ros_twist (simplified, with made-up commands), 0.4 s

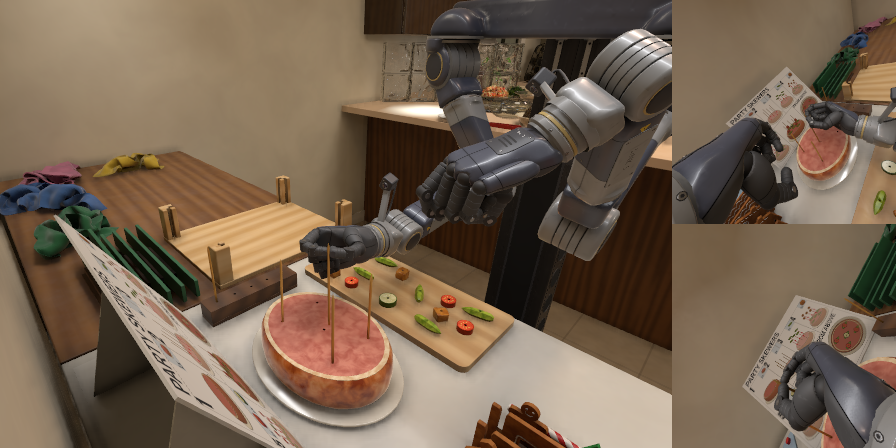R 645 -32 209, 76 63 17, 64 -77 0, 0, tips 18 38 106, 19 52 108, 6 45 63, -10 42 56, -22 42 51. L 559 109 283, 4 -24 -97, -81 56 -18, 14, tips 17 -27 106, 17 -68 108, 6 -44 75, -10 -40 66, -21 -39 60. Base. Camera 965 328 489, -62 -66 -43, -73 68 1

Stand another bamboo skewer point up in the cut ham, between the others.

right_twist: {linear: {x: 0.007, y: -0.016, z: -0.014}, angular: {x: 0.00, y: 0.00, z: 0.00}}
right_gripper: {position: 0.000}
right_thumb: {thumb_x: 0.000, thumb_y: 0.000, thumb_z: 0.000}
right_index: {index_x: 0.000, index_y: 0.000, index_z: 0.000}
right_middle: {middle_x: 0.000, middle_y: 0.000, middle_z: 0.000}
right_ring: {ring_x: 0.000, ring_y: 0.000, ring_z: 0.000}
right_little: {little_x: 0.000, little_y: 0.000, little_z: 0.000}
left_twist: {linear: {x: 0.000, y: 0.000, z: 0.000}, angular: {x: 0.00, y: 0.00, z: 0.00}}
left_gripper: {position: 0.014}
left_thumb: {thumb_x: 0.000, thumb_y: 0.000, thumb_z: 0.000}
left_index: {index_x: 0.000, index_y: 0.000, index_z: 0.000}
left_middle: {middle_x: 0.000, middle_y: 0.000, middle_z: 0.000}
left_ring: {ring_x: 0.000, ring_y: 0.000, ring_z: 0.000}
left_little: {little_x: 0.000, little_y: 0.000, little_z: 0.000}
cmd_vel: {linear: {x: 0.000, y: 0.000}, angular: {z: 0.000}}
